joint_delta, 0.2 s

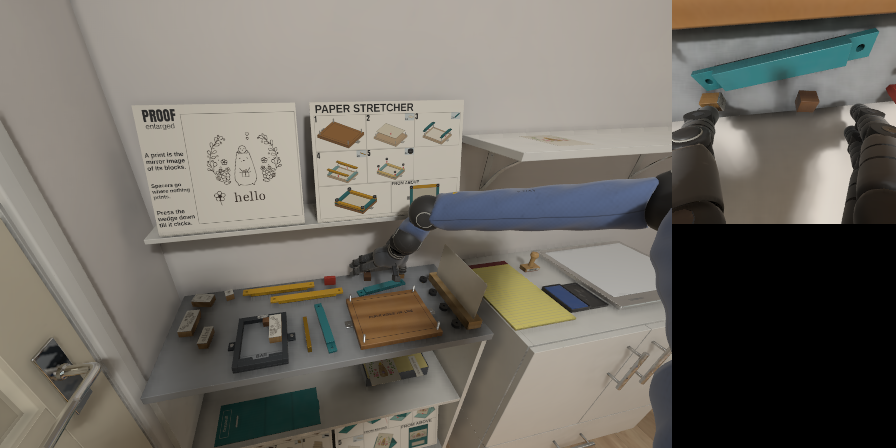R joints 105 60 -117 113 -51 -25 58, 845 -379 47, 57 1 -82, 16 98 13, 152, tips 0 -92 177, 15 91 178, -15 90 178. Torso joints 597. Base. Head -16 28. Camera 143 -32 641, 85 -23 -47, -27 -96 0

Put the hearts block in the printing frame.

R501504502501502504498500t500501501i500500500m500500500 B500500500
